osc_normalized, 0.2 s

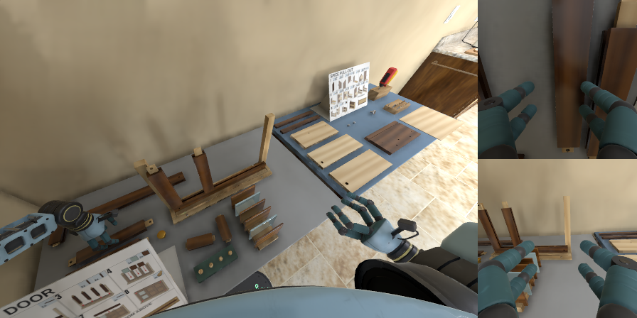R 272 -340 1020, 89 44 -10, 44 -90 -7, 60, tips 19 -38 131, 19 38 131, -19 38 131, -19 -38 131. L 378 461 798, -1 0 -100, -94 -35 1, 61, tips 19 39 131, 19 -38 131, -19 -38 131, -19 40 131. Base. Camera 129 -12 1467, 63 -10 -77, -16 -99 0

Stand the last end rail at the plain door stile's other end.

[0.000, 0.000, 0.000, 0.000, 0.000, 0.000, -0.08, 0.000, 0.000, 0.000, 0.000, 0.000, 0.000, 0.000, 0.000, 0.000, 0.000, 0.000, 0.000, -0.027, -0.016, -0.001, 0.000, 0.000, 0.000, -0.10, 0.000, 0.000, 0.000, 0.000, 0.000, 0.000, 0.000, 0.000, 0.000, 0.000, 0.000, 0.000, 0.000, 0.000, 0.000]
